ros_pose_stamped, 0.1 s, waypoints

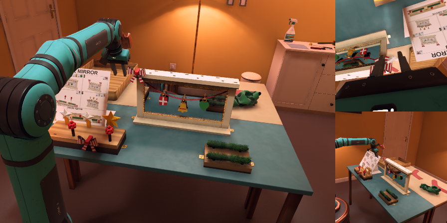R 698 24 315, 38 -1 -93, -3 100 -2, 36. Base. Camera -316 -377 739, 85 14 -50, 19 -98 5
pose: {position: {x: 0.6982, y: 0.0243, z: 0.3147}, orientation: {x: -0.015, y: 0.981, z: -0.009, w: 0.191}}
gripper: {position: 0.0357}
base: {forward: 0.0000, left: 0.0000, turn_left: 0.000}

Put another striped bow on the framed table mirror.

pose: {position: {x: 0.6338, y: 0.0492, z: 0.2571}, orientation: {x: -0.018, y: 0.988, z: 0.006, w: 0.154}}
base: {forward: 0.0004, left: -0.0001, turn_left: 0.000}
